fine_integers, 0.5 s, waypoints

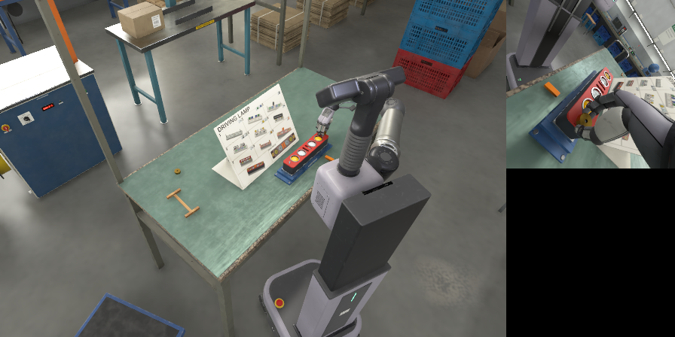R 488 -260 894, -1 0 -100, -39 92 0, 20, tips 14 22 104, 20 54 105, 5 55 105, -8 34 52. Base. Camera -434 549 1915, 61 -30 -74, -42 -91 1
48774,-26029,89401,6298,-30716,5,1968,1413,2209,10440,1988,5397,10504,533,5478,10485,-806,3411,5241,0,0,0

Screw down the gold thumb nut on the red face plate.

48852,-26000,89390,-7513,-30450,115,493,1393,3815,9976,1871,4652,10244,516,4796,10221,-805,3413,4952,-2,-4,-4
